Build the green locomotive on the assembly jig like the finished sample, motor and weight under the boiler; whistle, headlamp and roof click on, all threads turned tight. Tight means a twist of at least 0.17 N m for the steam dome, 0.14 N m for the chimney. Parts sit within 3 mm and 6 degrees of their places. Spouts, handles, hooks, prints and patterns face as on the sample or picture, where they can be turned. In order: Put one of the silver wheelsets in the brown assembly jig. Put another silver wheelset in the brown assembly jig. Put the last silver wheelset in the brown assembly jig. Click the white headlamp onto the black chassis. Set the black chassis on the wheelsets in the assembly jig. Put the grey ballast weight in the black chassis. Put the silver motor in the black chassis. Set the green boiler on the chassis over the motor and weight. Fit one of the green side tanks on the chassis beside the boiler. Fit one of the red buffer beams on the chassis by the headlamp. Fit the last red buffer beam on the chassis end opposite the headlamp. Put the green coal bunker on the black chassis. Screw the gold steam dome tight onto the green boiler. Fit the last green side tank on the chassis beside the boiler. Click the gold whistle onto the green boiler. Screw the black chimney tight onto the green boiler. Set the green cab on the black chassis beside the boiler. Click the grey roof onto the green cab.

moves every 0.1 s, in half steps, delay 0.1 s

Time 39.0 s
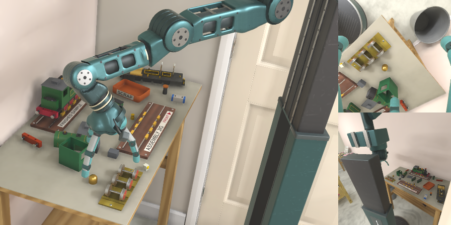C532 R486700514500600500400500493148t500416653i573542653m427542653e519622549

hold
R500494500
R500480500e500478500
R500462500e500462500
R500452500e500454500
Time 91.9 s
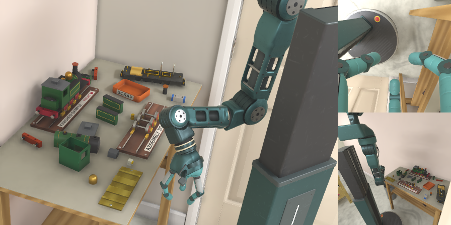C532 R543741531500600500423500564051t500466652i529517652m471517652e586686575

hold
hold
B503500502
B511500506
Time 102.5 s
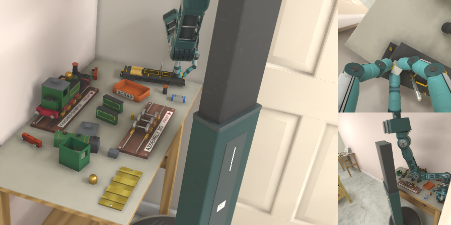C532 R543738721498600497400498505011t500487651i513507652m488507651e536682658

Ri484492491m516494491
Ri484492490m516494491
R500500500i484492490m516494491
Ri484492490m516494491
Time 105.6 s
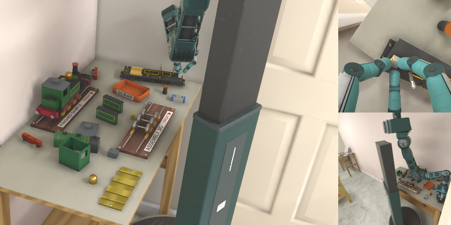C532 R542734720500600500400500506010t500487653i511507653m489507653e535682657

Rt500505500i495497500m506497500
Rt500505500i495497499m505497499
Rt500505500
Rt500505498i494496497m507496496
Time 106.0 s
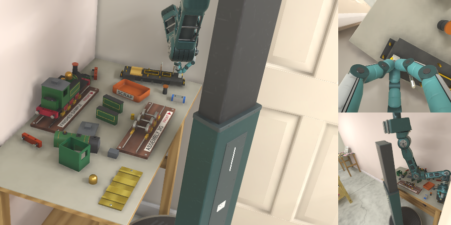C532 R542734721500600500400500506000t500492653i507504653m493504654e535682657

Rt500505497i493496496m508496496
hold
hold
Ri493496497
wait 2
R500504500
R502508499501500502500
R503510497501496504500i494496496
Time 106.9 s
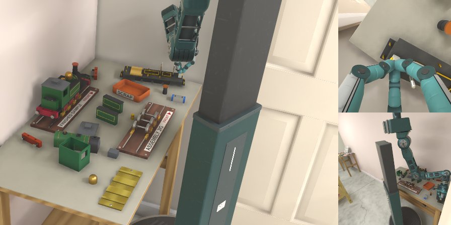C532 R542734721500600500400500506000t500492653i507504654m493504654e535682657

R506512498499494508500
R509516498499494511500
R510518497499498514500t500504498
R510516497500500516500m506496497
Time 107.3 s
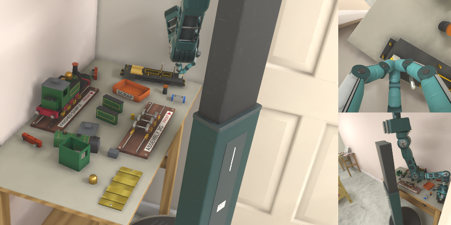C532 R543735721494600501400494502000t500492653i507504653m494504653e537682655

R507514496499500514500i494497497
R505514496498500510500
R502514496499500506500
Ri495497497m506497497
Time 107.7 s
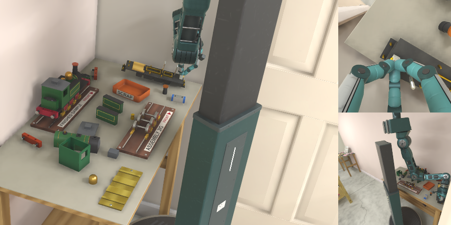C532 R545736721485599501401485503000t500492653i507504653m494504653e538683655

hold
hold
R499514496497496500500m505497497
R499514496499492498500
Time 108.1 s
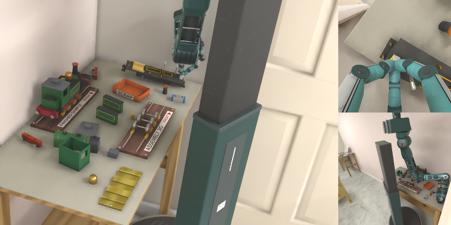C532 R545736720484599502401484502000t500492653i507504653m494504653e539683655

Rt500503498
R499516496
R499518496
R499520496
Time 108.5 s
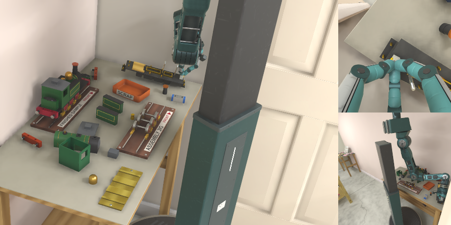C532 R545736720485599502401485499000t500492652i507504652m493504653e538683654

hold
hold
R499522496i496498498
hold
R498524494m505497498
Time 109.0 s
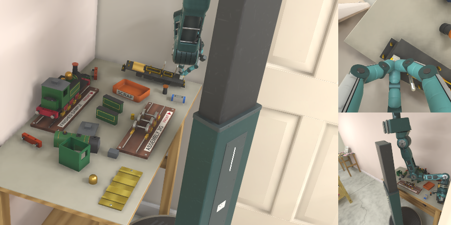C532 R545736720485599502401485499000t500492652i507504652m493504652e538683654

R498526494
hold
hold
R499526493
R499528493
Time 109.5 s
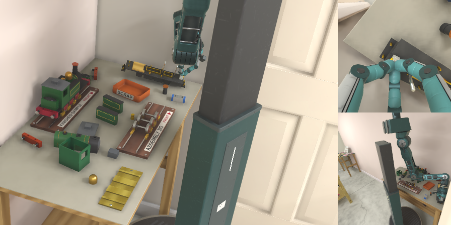C532 R544737720484599502401485499000t500492652i507504652m493504652e538683654

R499530493
R498532491
hold
hold
R499522496
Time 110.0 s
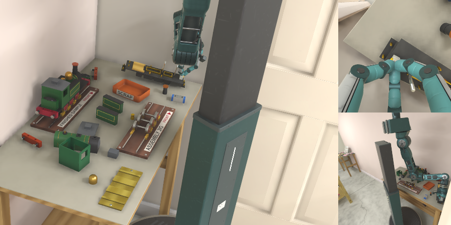C532 R544737720484599503401484499000t500492652i507504652m493504652e538683654

R499512498
R497506500495500497500
R494502499496500493500m504497498
R492498499499500486500
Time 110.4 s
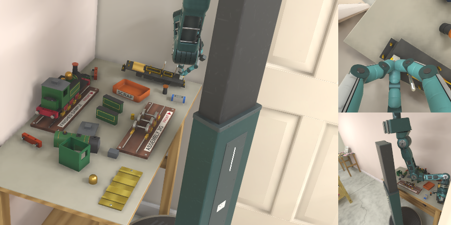C532 R544736721486599501401486499000t500492652i507504652m494504652e538683655

R489496499499500483500t500503498
R489496499499500483500
R492496499499500486500
R496496501
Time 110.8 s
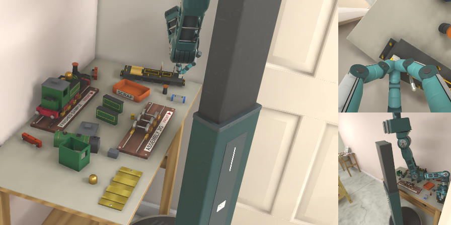C532 R542735720498600500400498499000t500492652i507504652m493504652e536683655

R498494501499500496500
hold
hold
hold
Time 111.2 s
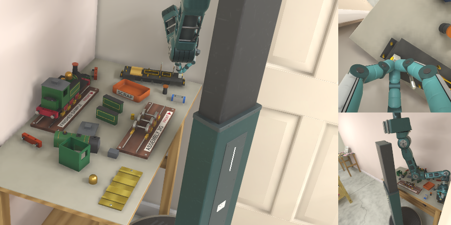C532 R542734721500600500400500499000t500492652i507504652m493504652e535682656

hold
R498486501500498500500t500502499i497498498m504498498
R497470503499494498500t500487503i510506503m490506503
R491454505500488497500t500464505i536521505m464521505
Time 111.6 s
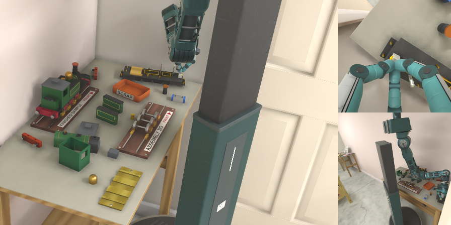C532 R542731721500600500400500498003t500489653i508505653m492505653e535682656

R481446505500484497500t500446501i551530500m448530500
R462440508500476497500t500459499i543525497m456525497
R445444512500470500500t500473496m475514495
R431466513498468501500i509505497
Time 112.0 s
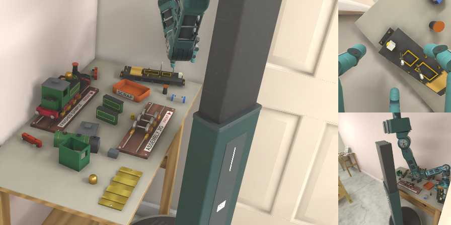C532 R535719723502600500402502481115t500436654i558533654m442533654e532681658

R424490511500468503500
R427506509500470503500m500500499
R435512507500474503500
R447516505500478503500
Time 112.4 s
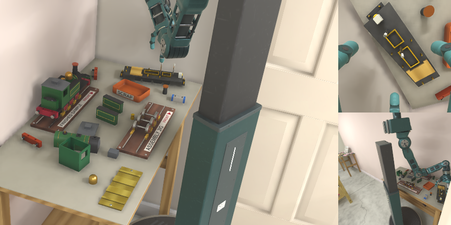C532 R520719725500600500408500461122t500431653i560535652m440535652e528680660

R458518503501484502500
R476518502501490502500t500501499i499500500
R487518503501494502500
R496512501
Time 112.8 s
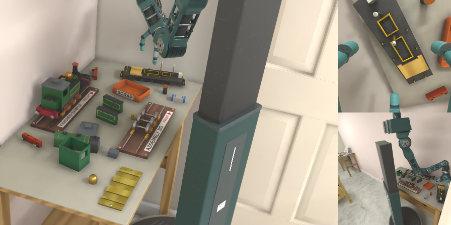C532 R514723725500600500412500453121t500431652i560535652m440535652e526680659

R499504498500498500500
hold
hold
R501528502
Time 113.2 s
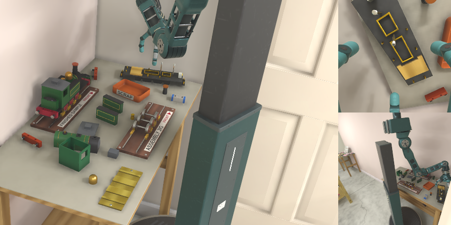C532 R514723725500600500412500452121t500431652i560534652m440535652e526680659

R501558502
R501572502
R500568500
R500556500
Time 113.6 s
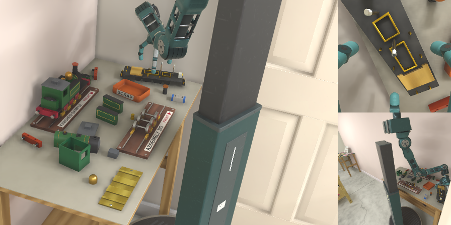C532 R514736725500600500412500452121t500431652i560534652m440535652e527681658

R500544500
R500528500
R500518500
R500510500
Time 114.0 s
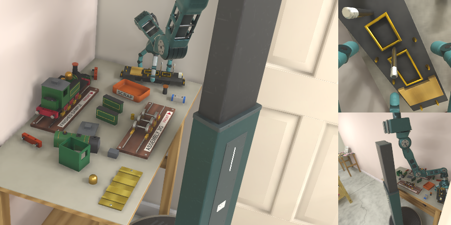C532 R514743725500600500412500452121t500431652i560534652m440535652e527681657

hold
hold
hold
Rt500509500i486492500m508495500
hold
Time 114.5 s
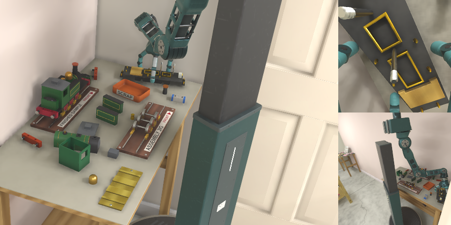C532 R514743725500600500412500452116t500434652i557533653m442534652e527681657

Ri488493500
Rt500504500i487493499m504498500
Rt500508500i482490499m505497501
Rt500513499m507496501
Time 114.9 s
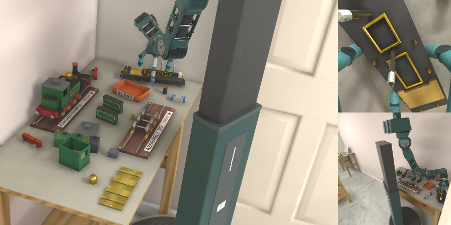C532 R514744725500600500412500452104t500439652i551529652m446531652e527681657

Rt500515499m509495501
Rt500515500m510494501
Rm511494501
Rt500512501m511494500
hold
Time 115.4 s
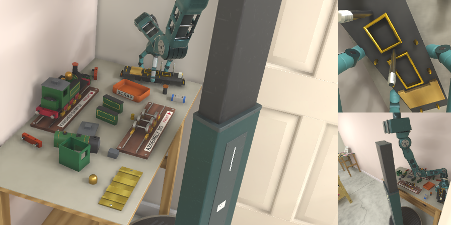C532 R514744725500600500412500452100t500444652i551530652m449530653e527681657

hold
R497488500500498500500
R492478499502494499500
R479464497504488502500
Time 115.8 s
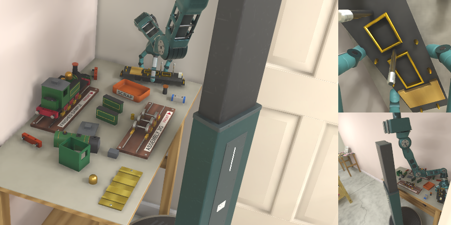C532 R514742725500600501412500452099t500444653i552530652m449529653e527681657

R468456493505482503500
R454446488504472505500
R442446483501462504500
R434450479498452504500
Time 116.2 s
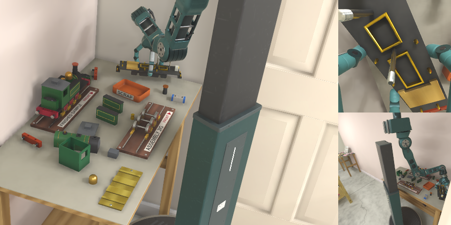C532 R506733724498600504421500438099t500444653i552530652m449529653e526682654

R435460478498448501500
R442468480500450500500
R451472481502456499500
R460476483502464499500
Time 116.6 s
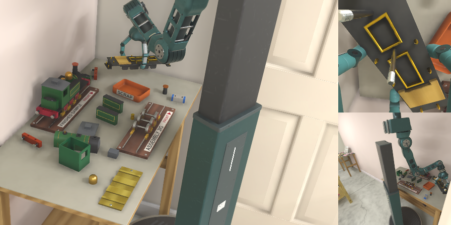C532 R493726720496600502448500415099t500444653i552530652m449529653e524682651

R469482487502470499500
R478486489502478499500
R484488493502484499500
R492492496500492500500
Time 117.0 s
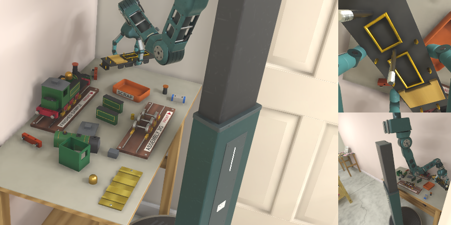C532 R487723717497600503466502406099t500444653i552530652m449529653e524682650

hold
hold
hold
B494500506
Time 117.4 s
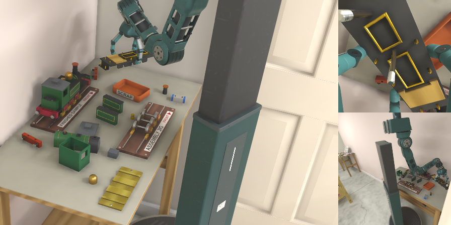C532 R486722717497600503468502405099t500444653i552530652m449529653e524682650

B483500516
B470499529
R505494491 B459499540
R507492489 B450498549
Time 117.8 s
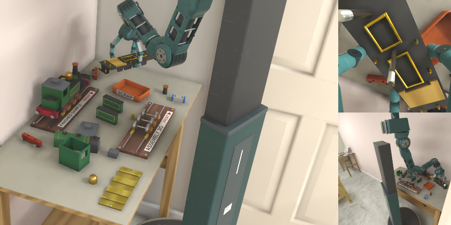C532 R487723706497600502474502403099t500444653i552530652m449529653e529682641

B442497556
B436496562
R500498500 B432496564
B431496564
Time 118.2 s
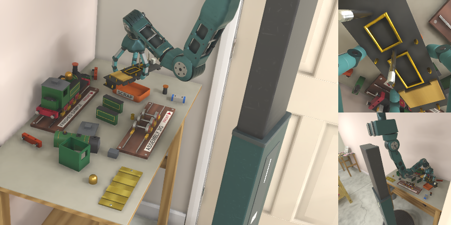C532 R494723677496600502491502400099t500444653i552530652m449529653e546682621

B433496563
B437496560
B443497554
R498498504 B451498545
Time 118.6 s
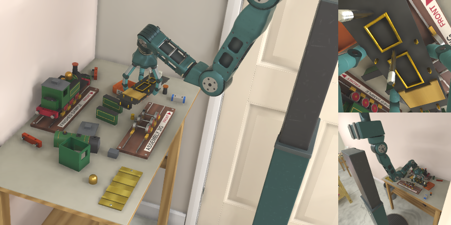C532 R506722649496600502509502400099t500444653i552530652m449529653e567682603

B462498535
B473499526
B485499513
R495500504
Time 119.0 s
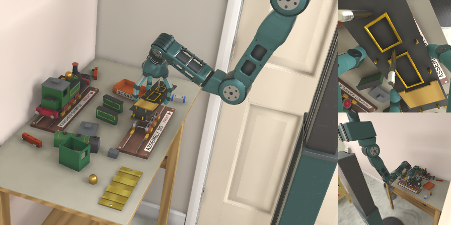C532 R514722637495600501517502401099t500445653i552530652m450529653e578682597

hold
hold
hold
hold
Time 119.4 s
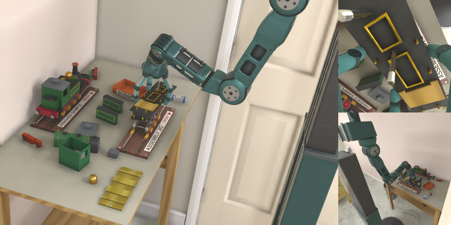C532 R512723638496600501517502401099t500444653i552530652m449529653e578682597

hold
R497494490500498500500 B500500500
R486496480499494498500
R477500469499490498500
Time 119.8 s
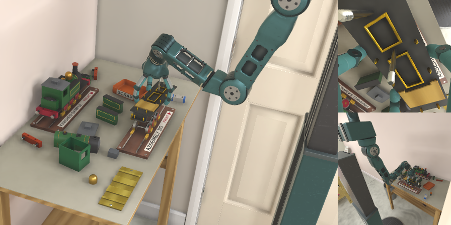C532 R512722636496600501518502402099t500444653i552530652m450529653e577682597

R476506465500490500500
R482514468501490502500
R489522478500492500500
R495524488
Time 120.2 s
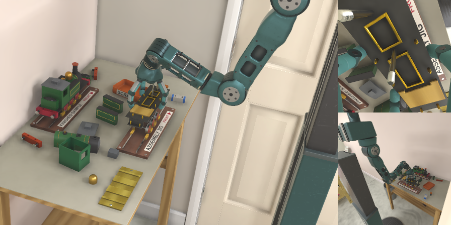C532 R508725630496600501525502403099t500444653i552530652m450529653e577682595

R499520496500498500500
R500510500
R502502499
hold
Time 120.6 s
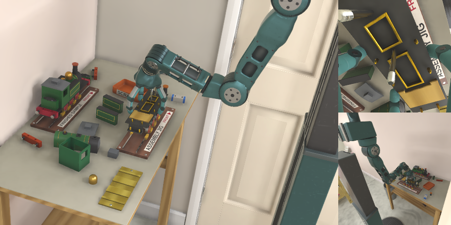C532 R508729630496600501526502403099t500444653i552530652m450529653e577683595

hold
hold
hold
R500502500501500502500
R499506498
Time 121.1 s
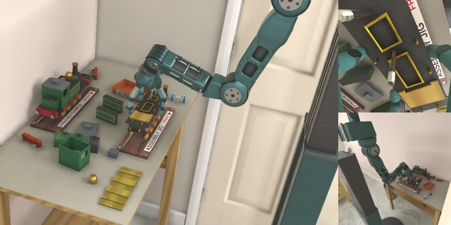C532 R508729630495600501526503403099t500444653i552530652m450529653e578683594

R499510498501500502500
R500508500
R503510500
R503512500
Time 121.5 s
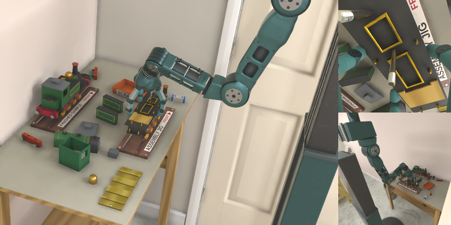C532 R507731629494600502526504404099t500445653i552530652m450529653e578683594

R501514502
R501514502
R501516502
R501516502
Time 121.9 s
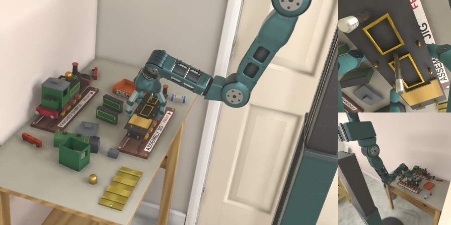C532 R507733629494600503526504404096t500449653i552530652m450529653e579683594

R501514504
R501516504
R503516503
R503514503
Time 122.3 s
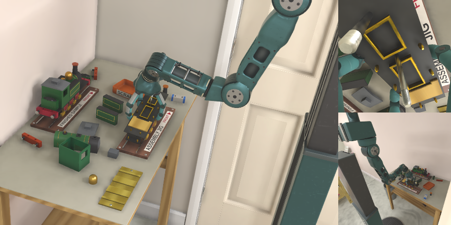C532 R507735629494600503526504404091t500452653i549528652m451528653e579683594

Rt500484499m497502499
Rt500474497m494503499
R502496499t500469494m493504498
Rt500477494
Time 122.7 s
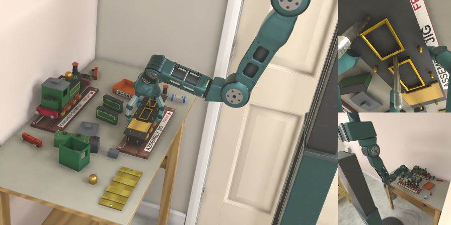C532 R508737630495600502526503403104t500432651i544526652m446531652e579683594

Rt500495499m500500499
Rt500514504m505497501
hold
R497490500
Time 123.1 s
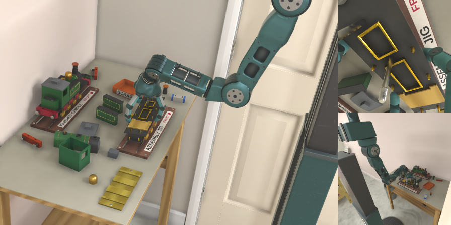C532 R508737630495600502526504403108t500426650i542524652m444532652e579683594

R499484498t500523501m507496501
R499478498t500531500m509495501
R502478499t500534498m512493501
R502478499t500529496m512493501
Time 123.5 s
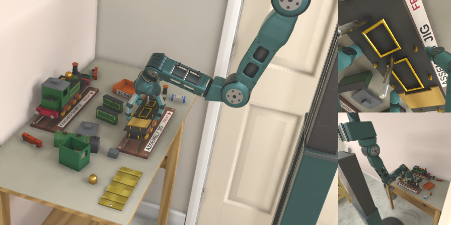C532 R507734629494600502526504404094t500446653i545526652m448530653e579683594

R503480500t500518497m511494500
R503480500t500504498m506496499
R503480500
hold
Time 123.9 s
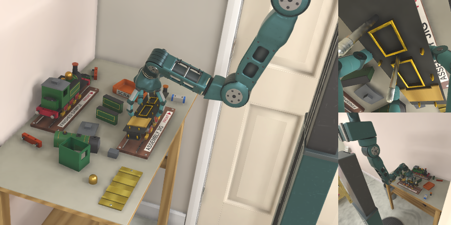C532 R508730629494600502526504403085t500453652i548528652m456525653e579683594

Rt500483501m489506499
R500496500t500475500
R498500501t500473497m492505500
R500502500t500492499m499501500
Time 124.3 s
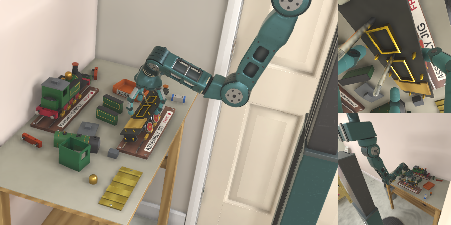C532 R508729629494600502526504404097t500433652i537521652m448530652e578683594

Rt500508501
Rt500514502
R500500500t500506501i503502500m496502500
Rt500491500i521512500m490506500
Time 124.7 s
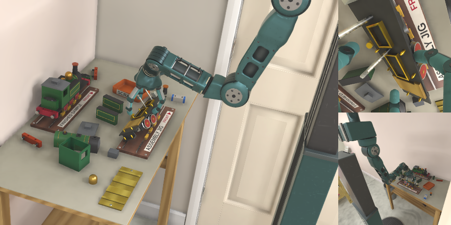C532 R508729630495600502526503403094t500437652i536521652m448530652e578683594

Ri521512500
Rt500490500i521512498m492505500
Ri513507499
Ri506504500
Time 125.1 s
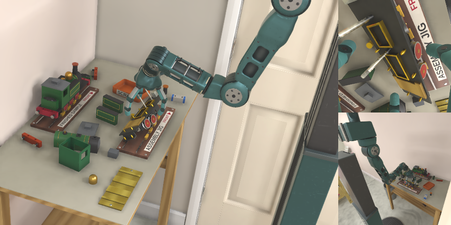C532 R508729630495600502526503403127t500425653i558534651m437536653e578683594

Ri501501501
Rt500501500
hold
Rt500501500
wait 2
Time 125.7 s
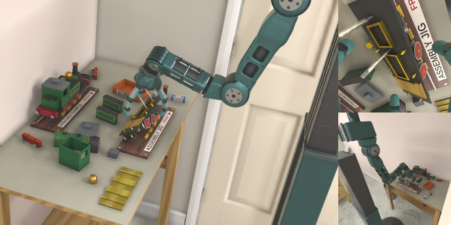C532 R508729630495600502526503403131t500425653i562536652m436537653e578683594

hold
R504500499 B502500500
R509500498 B504500500
R513500497 B507500500
R517500496 B509500500
R522502495 B511500500
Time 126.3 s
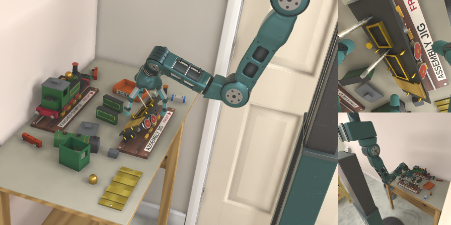C532 R508729630494600502526503403131t500425653i562536652m436537653e578683594

R523500494 B513500500
R528500493 B515500500
R531500493 B516500500
R531502493 B516500501
